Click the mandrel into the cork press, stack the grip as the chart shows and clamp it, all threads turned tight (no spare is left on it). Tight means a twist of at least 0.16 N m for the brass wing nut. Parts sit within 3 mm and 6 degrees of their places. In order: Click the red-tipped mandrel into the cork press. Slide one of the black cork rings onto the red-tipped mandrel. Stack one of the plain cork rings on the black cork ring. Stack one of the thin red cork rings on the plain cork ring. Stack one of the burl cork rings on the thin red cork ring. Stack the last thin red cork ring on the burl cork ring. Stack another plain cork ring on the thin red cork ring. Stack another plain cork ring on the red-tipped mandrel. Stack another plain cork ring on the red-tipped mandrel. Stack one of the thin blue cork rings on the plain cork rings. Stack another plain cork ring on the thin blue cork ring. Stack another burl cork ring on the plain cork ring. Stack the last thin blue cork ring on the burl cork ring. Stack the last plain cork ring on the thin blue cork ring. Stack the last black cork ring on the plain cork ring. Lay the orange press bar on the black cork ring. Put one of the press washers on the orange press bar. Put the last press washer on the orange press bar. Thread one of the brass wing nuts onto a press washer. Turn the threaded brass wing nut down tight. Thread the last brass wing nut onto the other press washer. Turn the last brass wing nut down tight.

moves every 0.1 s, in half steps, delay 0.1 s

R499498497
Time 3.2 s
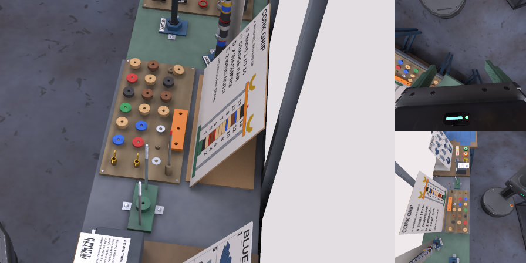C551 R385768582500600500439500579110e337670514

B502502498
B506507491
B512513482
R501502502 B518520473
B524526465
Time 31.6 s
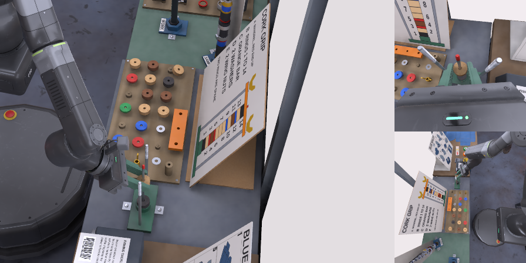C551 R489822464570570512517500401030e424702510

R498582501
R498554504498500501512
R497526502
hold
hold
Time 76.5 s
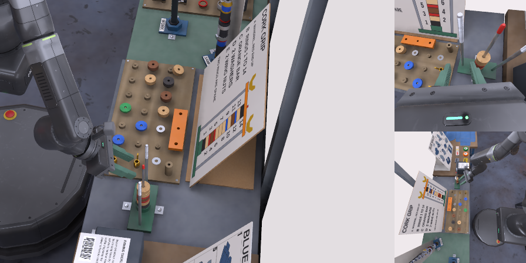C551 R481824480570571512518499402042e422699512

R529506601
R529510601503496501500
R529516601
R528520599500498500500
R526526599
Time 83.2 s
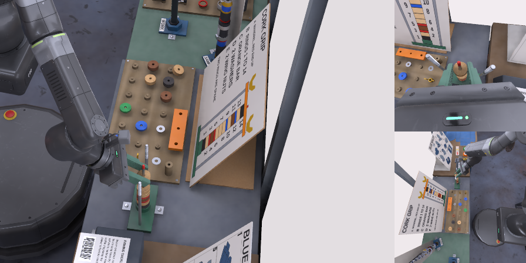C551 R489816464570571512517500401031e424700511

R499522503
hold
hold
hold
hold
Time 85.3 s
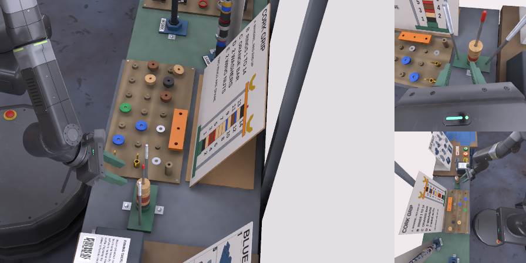C551 R475825475570571512517500401042e419699509

R487532596
R487532596
R489532595
R489530592
R489526581
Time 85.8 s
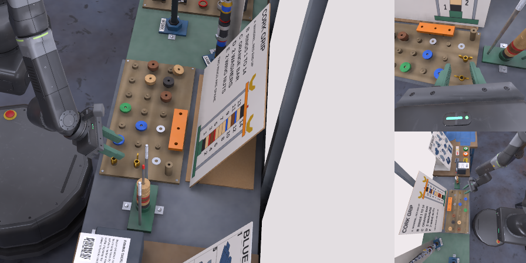C551 R472833500570571512517500401042e422699512

R489520564
R494510536
R496504514
hold
hold
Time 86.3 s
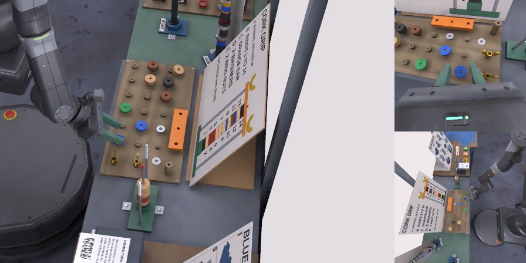C551 R470838513569571512517500401042e425702511

R499512503499500498500
R499524503
R499526503
R499518503
R499510503
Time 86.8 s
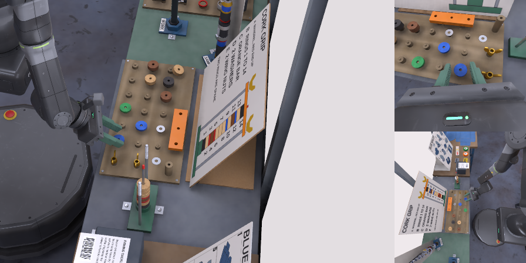C551 R470842513570570512517500401042e427706507

R499506503
hold
R498500501
R498500501499500498485
hold
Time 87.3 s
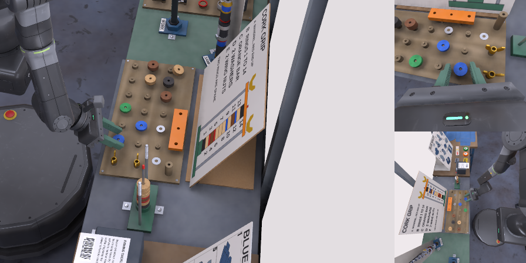C551 R470844513570570512517500401042e427708506

R499498503
hold
hold
hold
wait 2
R498488501
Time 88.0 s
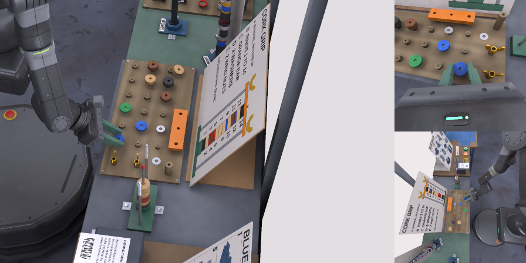C551 R470844513570570512517499401030e427708506

R500472500
R503448489
R505430474
R511422452501500502500
R516426437
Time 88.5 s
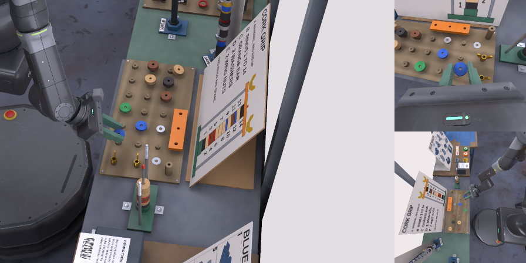C551 R471832509570570512517499401030e424699513

R519432426
R520438421
R520438421
R521438422
R520438423
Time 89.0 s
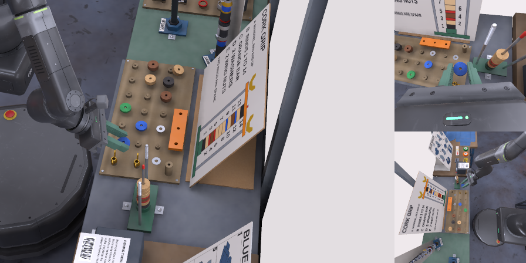C551 R476815488570570512517500401030e418690521

R521438422
R526438422
R533442427
R545458446
R549474469
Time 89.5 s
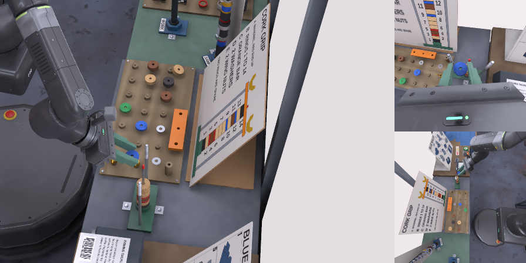C551 R484799468570571512517500401030e416689521

R534488487
hold
hold
hold
hold
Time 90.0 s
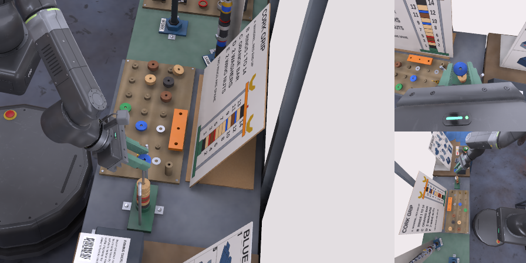C551 R489797465570570512517500401030e419691520

R497508502
R496518500
R496524500
R498524501
R499532503
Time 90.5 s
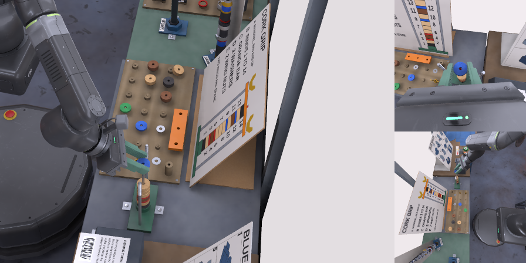C551 R489801464570570512517500401030e420693518

R499546503
R499562503
R498568501
R498558501
R499538503498500501512
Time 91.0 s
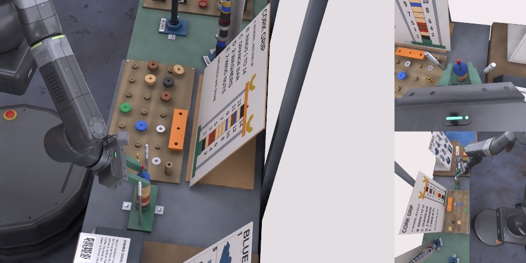C551 R489816464570570512517500401030e423700512

R498518504
hold
R498502501
hold
hold
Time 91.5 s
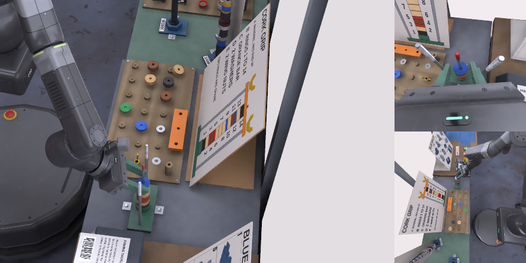C551 R489820464570571512517500401042e425703509

hold
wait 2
R481496500
R462494499
R445494516500496500500
R440498540500494500500
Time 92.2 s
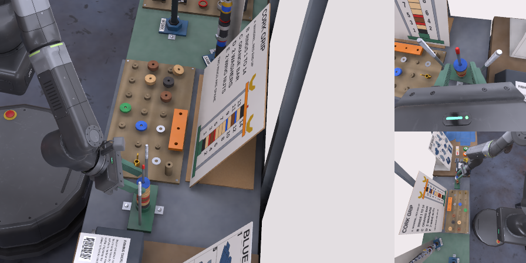C551 R485820464570571511517499401042e423702509

R461504572500492500500
R488512598500492500500
R505518611501492502500
R508520609501492502500
R510520608500490500500
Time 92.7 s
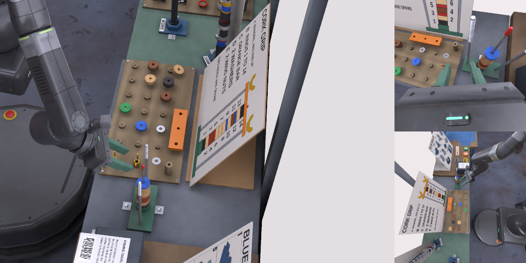C551 R478822484569571516523499403042e421696514

R512518607500490500500
R510518608500492500500
R511518610502492499500
R511518610502490499500
R510520608500490500500
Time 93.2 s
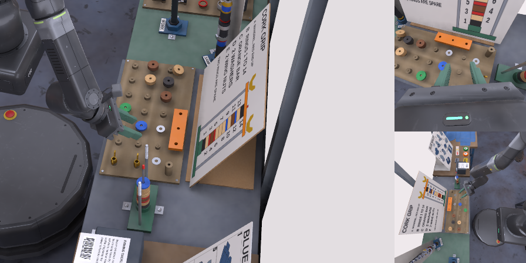C551 R481827512567571521531500405042e428695522

R510520608500492500500
R511518610500492500500
R511518610502492499500
R510518608502492499500
R510518608502490499500
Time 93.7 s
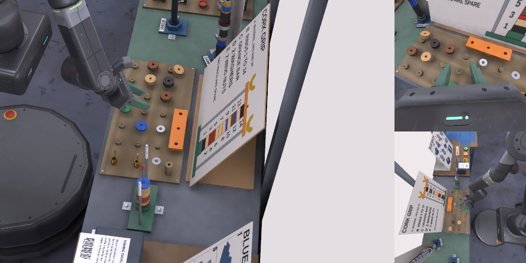C551 R485833541565571526538500407042e439697530

R509518606502490499500
R509516594502492499500
R508512577501494497500
R503506545
hold
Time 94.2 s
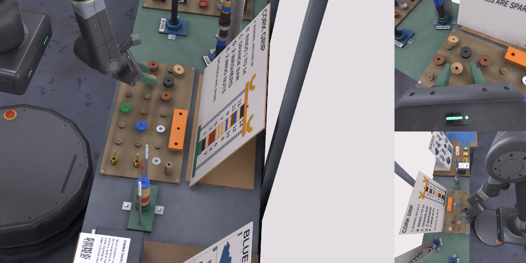C551 R488838567563571531544500410042e452702540

hold
hold
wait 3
R500498500
hold
hold
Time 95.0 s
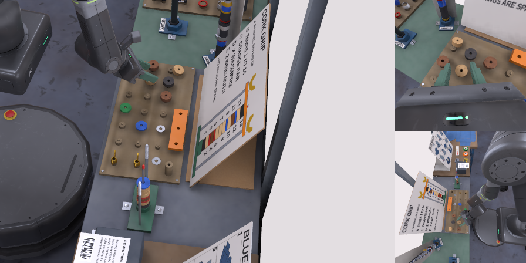C551 R488838568564570532545500411042e453703541

hold
R500512500498500501500
R500524500
R500524500500502500500
R500518500
R498512501500500500500
